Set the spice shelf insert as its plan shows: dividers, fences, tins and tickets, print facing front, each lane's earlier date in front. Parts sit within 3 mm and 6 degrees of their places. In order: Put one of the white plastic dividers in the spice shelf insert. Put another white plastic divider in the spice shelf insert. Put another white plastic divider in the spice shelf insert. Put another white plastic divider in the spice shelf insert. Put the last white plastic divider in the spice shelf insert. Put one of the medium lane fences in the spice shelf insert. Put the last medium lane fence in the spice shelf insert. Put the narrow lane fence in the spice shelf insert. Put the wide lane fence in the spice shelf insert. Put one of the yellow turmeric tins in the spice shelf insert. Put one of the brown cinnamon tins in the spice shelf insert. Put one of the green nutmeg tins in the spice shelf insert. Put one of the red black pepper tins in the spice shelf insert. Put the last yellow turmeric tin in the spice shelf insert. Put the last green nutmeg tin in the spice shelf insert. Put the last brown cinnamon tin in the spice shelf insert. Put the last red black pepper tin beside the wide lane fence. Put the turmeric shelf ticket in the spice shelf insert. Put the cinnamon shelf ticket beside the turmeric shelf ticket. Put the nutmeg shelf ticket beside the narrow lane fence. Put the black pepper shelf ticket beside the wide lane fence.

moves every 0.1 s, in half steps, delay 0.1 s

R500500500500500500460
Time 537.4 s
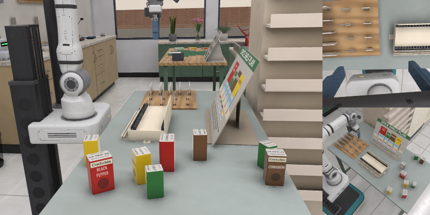C517 R493528580499600500496500400110e400473587

R499502504500498500460
R499508509500494500460
R496516517500486500460
R494526527500478500460
R493534539500472500460
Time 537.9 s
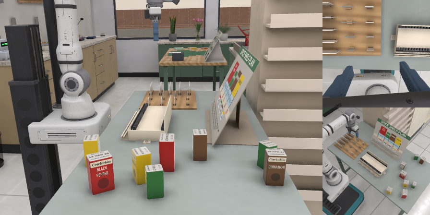C517 R492531584500600500506500400071e399473587

R493542546500466500460
R492544548500464500460
R491544549500464500460
R491544549503462499500
R491544549503462499500
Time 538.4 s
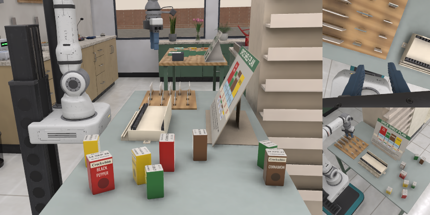C517 R490543596500600500539500408031e398473586

R492544548500464500500
R492544548500464500500
R491544549500464500500
R491544549501464498500
R491544549503462499500
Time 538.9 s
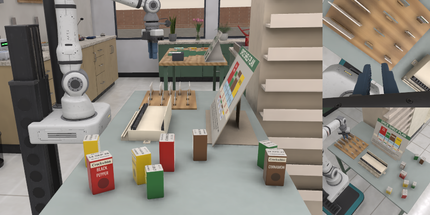C517 R488555610500600499568499426018e401473587

R492544548502462501500
R492544548500464500500
R491544549500464500500
R491544549500464500500
R492544548503464499500
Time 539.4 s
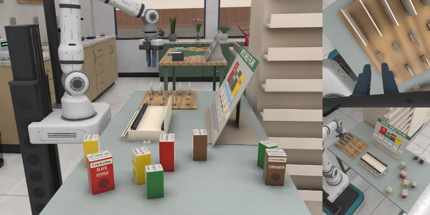C517 R485569624500600499590500457018e407473589

R492544548503464499500
R490546546500464500500
R492546548500464500500
R492546543500468500500
R493540532501476498500
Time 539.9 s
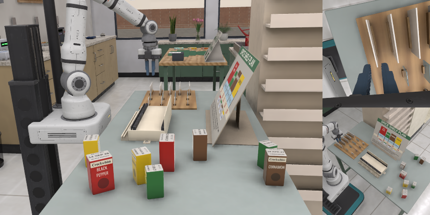C517 R483580636500600499599500486018e414474595

R496530519503486499500
R499518509502494501500
R501508503500498500500
R500500500
hold
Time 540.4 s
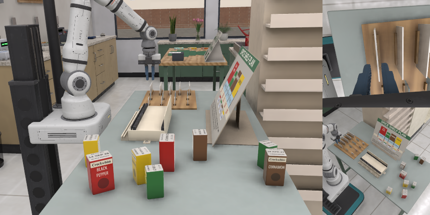C517 R483585638500600500600500493018e417475597

hold
hold
R501506498
R501514498
R504528498
R504540498
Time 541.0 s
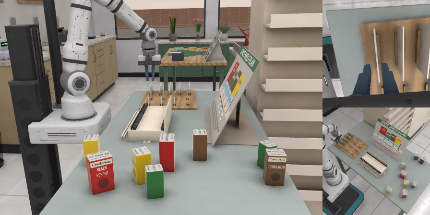C517 R483588638500600500600500492018e418475598

R502544497
R501542498
R500532500
R500520500
R500508500
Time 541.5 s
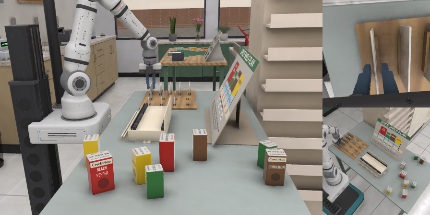C517 R483598637500600500600500492018e424477601

hold
hold
R500498500500500500482
hold
R500500500
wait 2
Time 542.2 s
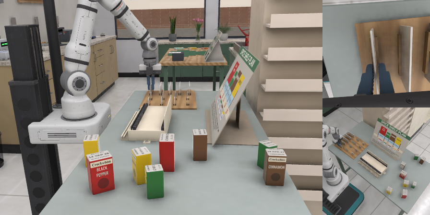C517 R483598638500600500600500492003e424477601

hold
R500494500
R500482500
R500466493500502500500
R499450480500506500500
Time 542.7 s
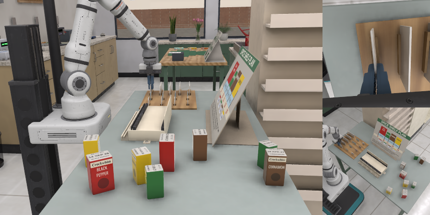C517 R483595637500600500600500492002e422476600

R498448453500516500500
R497458423500526500500
R496474403499532502500
R497484394499534502500
R497492391497536501500
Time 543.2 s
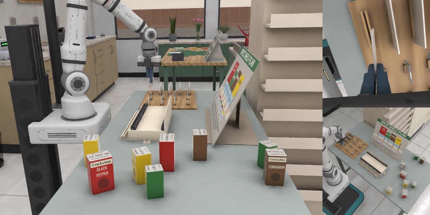C517 R483584617499600501595501469002e410473590

R497494391497536501500
R496494393498536499500
R496494393498536499500
R495494390497536501500
R497494391497536501500
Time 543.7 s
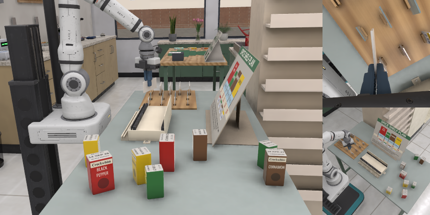C517 R481583591500600501581501442002e403473587

R498494392497536501500
R498494392497536501500
R497494391497536501500
R497494391497536501500
R497494391497536501500
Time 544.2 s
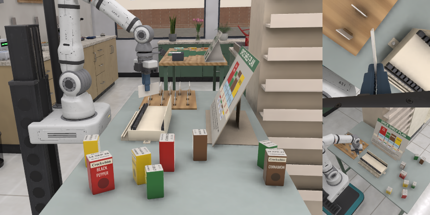C517 R480581559500600500554500416002e406473585

R498494390499536502500
R498494390500536500500
R497496391498536499500
R497494391497536501500
R498494392497536501500
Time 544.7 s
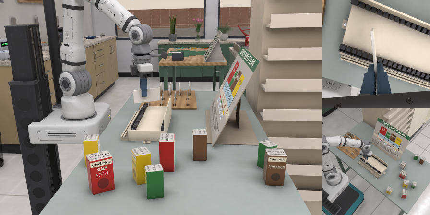C517 R479579533500600501527501404002e414474577

R500498391499534502500
R500502391499534502500
R506510400498532499500
R512522416498528499500
R513528441497520501500
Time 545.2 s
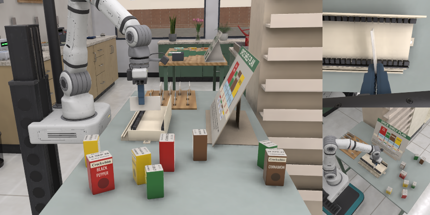C517 R479580505500600501496501400002e423478563

R513528470
R508518491500502500500
R504508498
hold
hold
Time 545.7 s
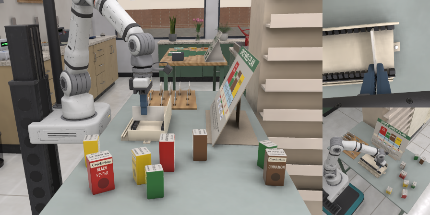C517 R482585499500600500490500401002e427480559

hold
R503506502
R508512503
R506516502
R502518501
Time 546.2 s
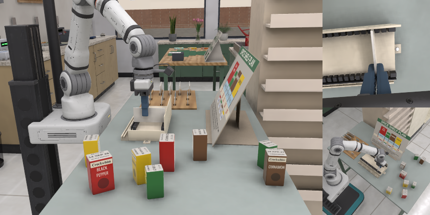C517 R483587499500600500490500401002e428481558

R500518500
R500516500
R500508500
hold
hold
R500504500500500500511
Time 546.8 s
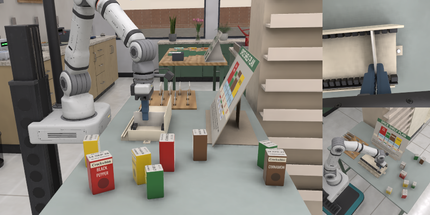C517 R483590499500600500490500401002e429482557

hold
hold
hold
R500492500
R500482500
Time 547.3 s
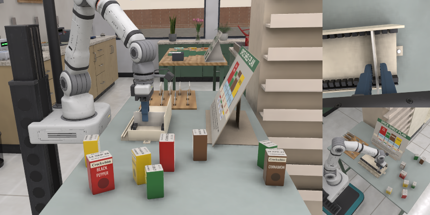C517 R483590499500600500490500401013e429482557

R499466504
R502446511500498500500
R504448537500488500505
R506470572500474500500
R508492598500468500500
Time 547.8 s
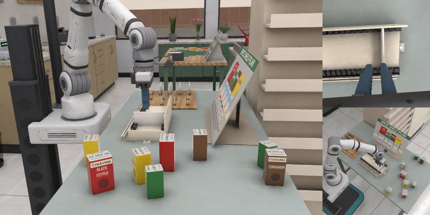C517 R483580508500600500499500400018e424478565

R510500606500466500500
R508504605500464500500
R508504605502464501500
R511504604502464501500
R511504604503464499500
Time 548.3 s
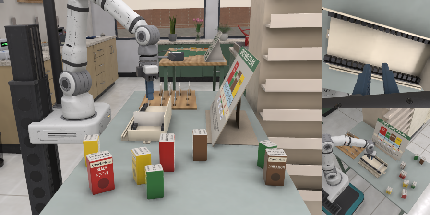C517 R487580539499600499535500406018e417475577

R510504606501464498500
R508504605500466500500
R510504606502466501500
R510506606503464499500
R510504606503464499500
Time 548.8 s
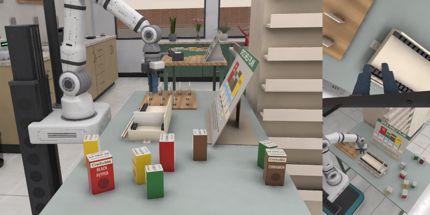C517 R489581565500600499561500421018e412474584

R510504606503464499500
R511506604502464501500
R510504606500466500500
R510504606501466498500
R510504606503464499500
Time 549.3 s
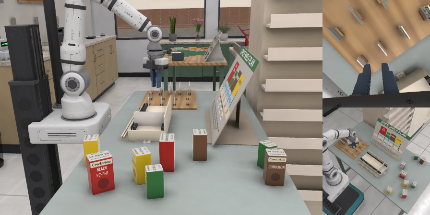C517 R491583593500600499583499445018e413474588

R513504606502464501500
R512504607502464501500
R512504607503464499500
R510506606503466499500
R509508601502468501500
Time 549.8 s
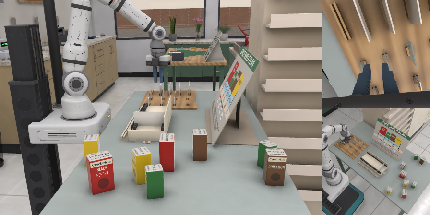C517 R494584624500600499598500478018e421475594

R510512589502470501500
R508514566500478500500
R505516539501486498500
R502512518
R500506507502498501500
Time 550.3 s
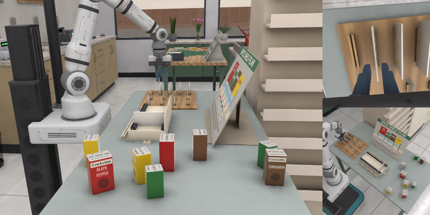C517 R496587637500600499600500492018e427477601

hold
hold
hold
R501504498
R501512498
R500522500
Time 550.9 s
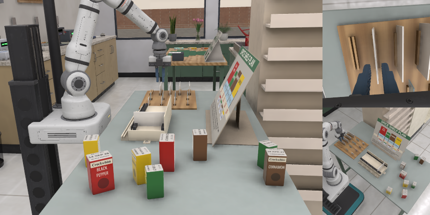C517 R496588637499600500600501493018e428478601

R500530500
R500534500
R500534500
R500526500
R498516499
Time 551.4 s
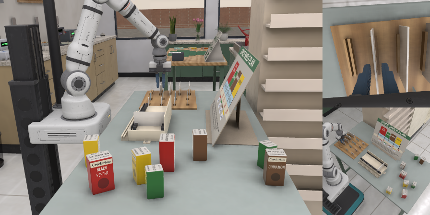C517 R496597637499600500600501493018e432479603

hold
hold
R502498501501500498482
hold
R500500500500500500500
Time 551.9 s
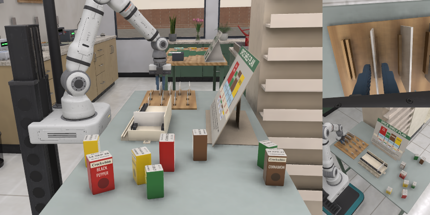C517 R496598637500600500600500493009e432480603

hold
R500498500
R500488500
R499474497
R497456483500506500500
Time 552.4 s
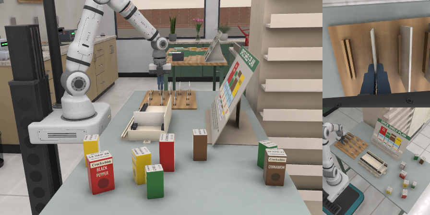C517 R496595636500600500600500493002e431479603

R495444465500514500500
R492450434500524500500
R487466409500532500500
R485480398500538500500
R486490396499538502500
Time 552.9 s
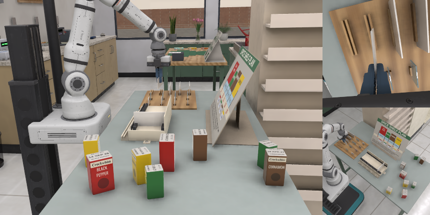C517 R494585621500600501596500473002e419475593

R486494396497538501500
R487494394497540501500
R486492396497538501500
R486494396499538502500
R487494394498538499500
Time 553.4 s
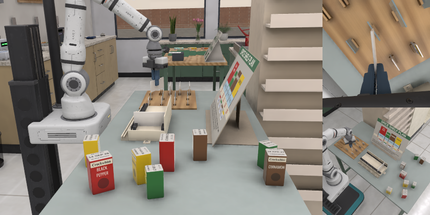C517 R490583593500600501580501441002e411473587

R486494393498538499500
R485494395497538501500
R486494396499540502500
R486494396499540502500
R487494394497538501500
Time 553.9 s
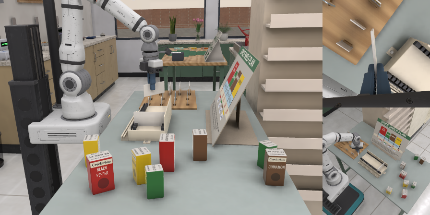C517 R485581562500600501551501414002e409473584

R487494394497538501500
R487492394499538502500
R487494394499538502500
R487494394497538501500
R487498394497538501500
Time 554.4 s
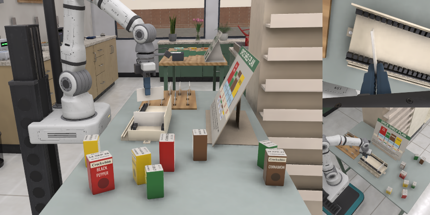C517 R482579534500600501517501402002e414474578

R491502397500538500500
R498514407500534500500
R504526423497528501500
R508530452497516501500
R509526480
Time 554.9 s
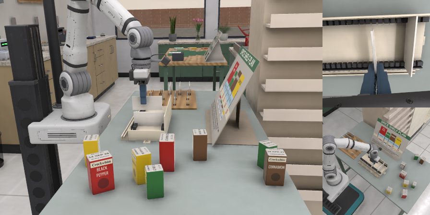C517 R481583513500600501490501400002e422477567

R506514495500502500500
R503504499
hold
hold
R507502500
R513504499
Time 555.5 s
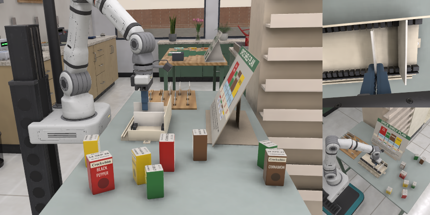C517 R482585512500600501489501401002e424478566

R513508499
R508512498
R504516501498500499500
R503516499
R503516499
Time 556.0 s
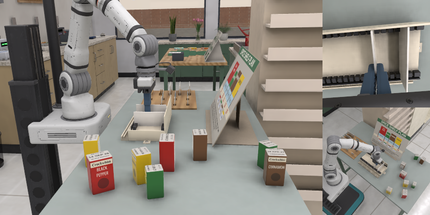C517 R484588512500600500489500401002e426479564

R501514498500500500500
hold
hold
R502502501500500500511
hold
hold
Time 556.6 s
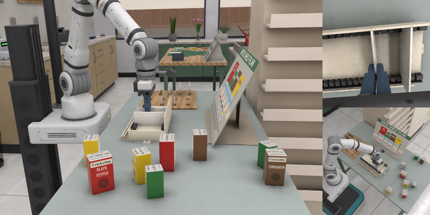C517 R484590512500600500489500401002e427479564

hold
hold
R500488500
R500474500
R502454508500504500500
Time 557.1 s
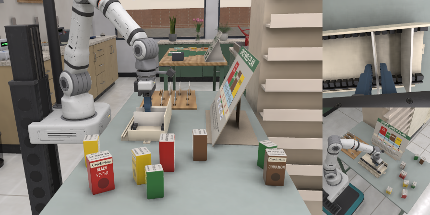C517 R484588512500600500489500401013e426479564

R505444525500508500505
R510460560500520500500
R517484592500530500500
R519498607502536501500
R519502607502536501500
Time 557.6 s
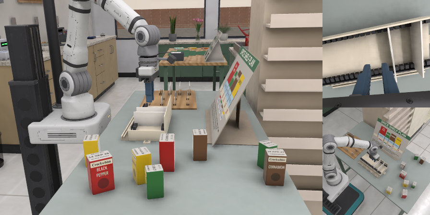C517 R488579530500600500469500405018e420476574

R519506607501536498500
R520506608501538498500
R519506610503538499500
R520504608503536499500
R520504608500536500500
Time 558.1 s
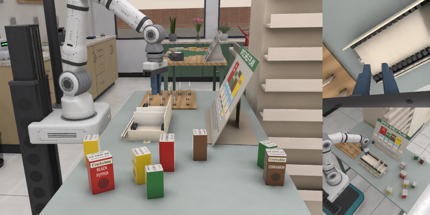C517 R493581556500600500441500419018e417474582

R520506608500536500500
R520506608503536499500
R520506608503536499500
R519506610503538499500
R519506610503538499500
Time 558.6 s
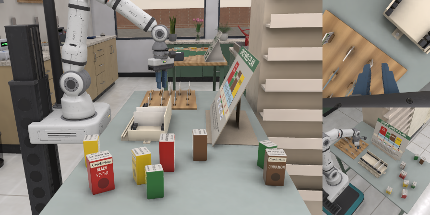C517 R498582585499600499418499443018e419475587

R520504608503536499500
R522504610501536498500
R522506610500536500500
R520506608502536501500
R520506608503538499500
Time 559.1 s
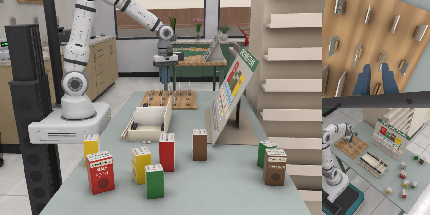C517 R504583617499600499403499478018e428477595

R522506607503536499500
R520510598503532499500
R517514585501528498500
R509516557501520498500
R506516531502510501500
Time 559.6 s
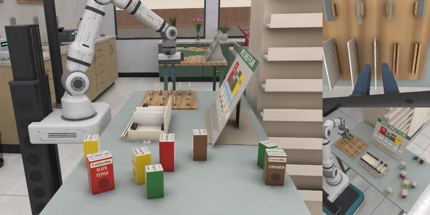C517 R508586640500600499400500505018e436481605

R502510511502504501500
hold
hold
hold
R503504499
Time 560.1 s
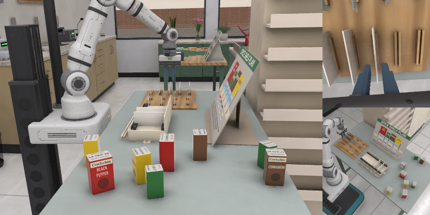C517 R509587642499600500400499507018e437482606

R501512498
R501522498
R500530500498500499500
R500534500
R498534499
